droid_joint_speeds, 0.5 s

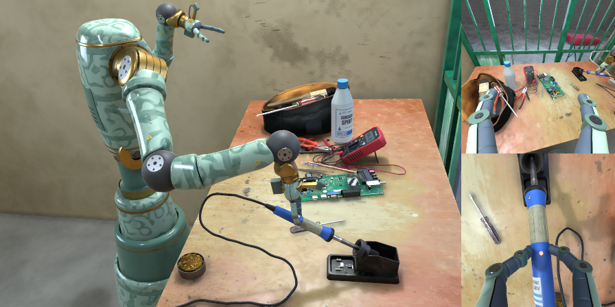R joints -31 51 55 92 55 -94 104, 181 -557 140, 9 -12 -99, -70 -71 2, 12, tips 0 -9 95, 0 14 96. L joints 47 27 -19 141 -115 83 -73, 339 12 396, 48 -79 -37, -85 -52 2, 83, tips 0 50 96, 0 -49 97. Torso joints 403. Camera -266 -1132 734, 40 76 -50, 85 -52 -11

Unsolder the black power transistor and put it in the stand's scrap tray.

[0.05, 0.04, -0.07, -0.09, 0.00, 0.05, -0.02, 1.00, 0.000, 0.000, 0.000, 0.000, 0.000, 0.000, 0.00, 0.00, 0.00, 0.00, 0.00, 0.00, 0.00, 0.00, 0.000, 0.000, 0.000, 0.000, 0.000, 0.000, 0.000]
